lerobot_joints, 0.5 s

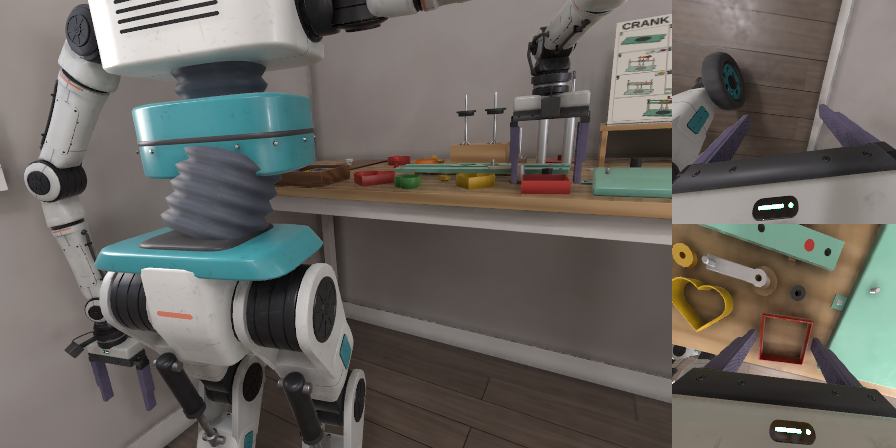R joints 106 94 -116 99 -93 80 13, 343 -547 847, 0 -1 -100, -13 -99 1, 103. L joints -6 40 -78 49 12 -9 69, 41 401 361, 0 0 -100, 0 100 0, 128. Torso joints 344. Base. Camera -530 -382 988, 91 32 -26, 31 -95 -7
{"right_j1.pos": 105.9, "right_j2.pos": 94.2, "right_j3.pos": -116.2, "right_j4.pos": 98.7, "right_j5.pos": -93.0, "right_j6.pos": 80.1, "right_j7.pos": 12.6, "right_grip.pos": 81, "left_j1.pos": -6.2, "left_j2.pos": 39.7, "left_j3.pos": -77.5, "left_j4.pos": 48.8, "left_j5.pos": 11.9, "left_j6.pos": -8.9, "left_j7.pos": 68.8, "left_grip.pos": 100, "t1.pos": 344.5, "forward.pos": 0.0, "left.pos": 0.0, "turn_left.pos": 0.0}

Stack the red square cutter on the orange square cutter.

{"right_j1.pos": 105.8, "right_j2.pos": 94.2, "right_j3.pos": -116.2, "right_j4.pos": 98.4, "right_j5.pos": -92.6, "right_j6.pos": 79.9, "right_j7.pos": 12.6, "right_grip.pos": 63, "left_j1.pos": -6.2, "left_j2.pos": 39.7, "left_j3.pos": -77.5, "left_j4.pos": 48.8, "left_j5.pos": 11.9, "left_j6.pos": -8.9, "left_j7.pos": 68.8, "left_grip.pos": 100, "t1.pos": 344.5, "forward.pos": 0.2, "left.pos": 0.1, "turn_left.pos": 0.0}
